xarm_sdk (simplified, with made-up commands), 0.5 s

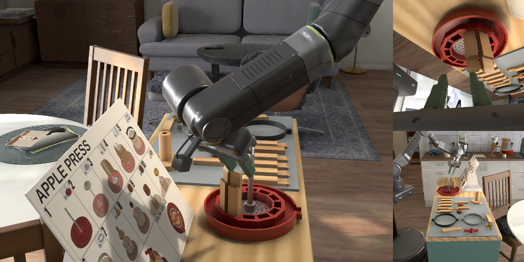R 472 300 158, -6 -61 -79, 100 -7 -1, 33. Base. Camera 33 1027 561, 56 -75 -36, -80 -59 -1
arm.set_servo_cartesian([472.2, 300.1, 158.1, -178.9, 37.6, 86.6])
arm.set_gripper_position(253)
base.move(0.0, 0.0, 0.0)

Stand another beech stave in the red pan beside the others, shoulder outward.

arm.set_servo_cartesian([434.3, 237.1, 167.8, -172.4, 8.2, 79.2])
base.move(0.0, -0.1, 0.0)
